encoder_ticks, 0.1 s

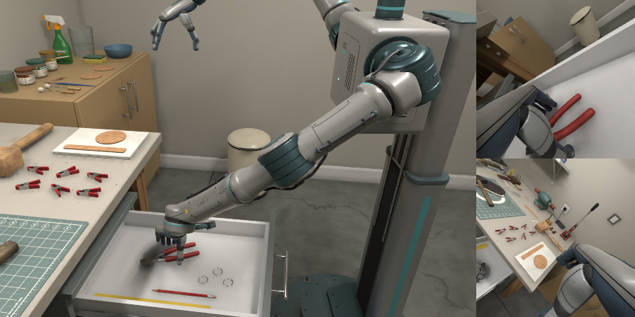R joints 152 42 41 103 -57 -62 60, 576 -165 564, 0 0 -100, 100 10 0, 93, tips 15 -10 122, 21 103 119, 4 105 123, -13 105 119, -28 101 98. L joints 60 19 69 43 -31 -29 -76, 581 81 24, 7 4 -100, -36 93 1, 75, tips 15 -3 122, 21 -92 122, 4 -93 123, -13 -93 119, -28 -93 103. Torso joints 727. Camera 420 909 798, -2 -87 -49, -100 2 1
3774,2524,2513,3225,1394,1338,2736,93,15,-10,122,21,103,119,4,105,123,-13,105,119,-28,101,98,2732,2262,2828,2540,1695,1716,1186,75,15,-3,122,21,-92,122,4,-93,123,-13,-93,119,-28,-93,103,727

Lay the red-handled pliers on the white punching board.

3774,2524,2513,3225,1394,1338,2736,93,15,-10,122,21,103,119,4,105,123,-13,105,119,-28,101,98,2718,2250,2841,2512,1701,1707,1171,74,15,-3,122,21,-92,122,4,-92,123,-13,-93,119,-28,-92,103,727
